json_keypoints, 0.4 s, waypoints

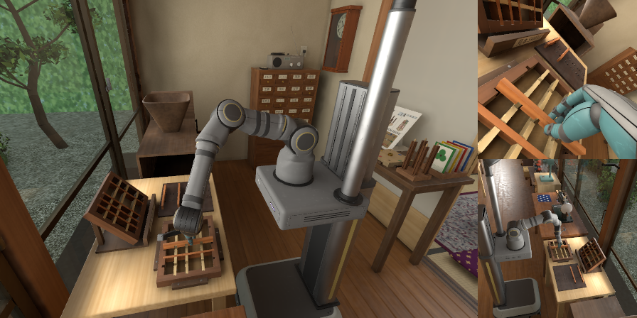R 447 90 52, -1 -2 -100, -8 -100 2, 6, tips 12 30 105, 18 48 106, 4 50 105. Base. Camera 424 675 649, -20 -87 -45, -98 21 2
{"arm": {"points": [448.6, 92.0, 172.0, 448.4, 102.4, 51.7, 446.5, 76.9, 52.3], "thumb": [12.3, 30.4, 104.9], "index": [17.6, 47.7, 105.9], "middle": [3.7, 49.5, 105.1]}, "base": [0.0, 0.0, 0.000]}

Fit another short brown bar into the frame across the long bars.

{"arm": {"points": [449.6, 90.2, 168.6, 448.4, 98.8, 48.5, 446.9, 78.8, 48.7], "thumb": [12.6, 32.7, 104.7], "index": [17.4, 45.4, 105.1], "middle": [2.9, 49.0, 105.4]}}
